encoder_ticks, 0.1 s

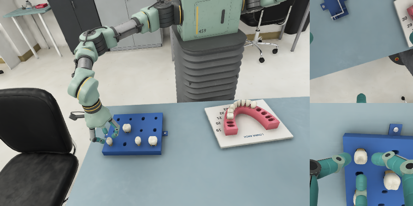R joints 86 65 -91 72 -122 103 12, 504 -528 84, 0 1 -100, -80 60 1, 35, tips 0 -26 147, 22 13 147, -22 12 146. L joints 116 39 -107 69 -112 120 -103, 576 322 291, 0 0 -100, 0 -100 0, 142, tips 0 82 147, 71 -41 147, -71 -41 147. Torso joints 295. Base. Camera 987 -313 628, -76 -1 -65, 9 99 -13
3025,2785,1016,2869,658,3218,2186,35,0,-26,147,22,13,147,-22,12,146,3370,2495,829,2829,771,3412,873,142,0,82,147,71,-41,147,-71,-41,147,295,0,0,2048

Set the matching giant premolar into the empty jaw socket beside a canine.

2989,2783,1024,2863,667,3177,2200,35,0,-26,147,23,13,146,-22,12,146,3371,2495,829,2830,771,3413,873,142,0,82,147,71,-41,147,-71,-41,147,295,0,0,2048
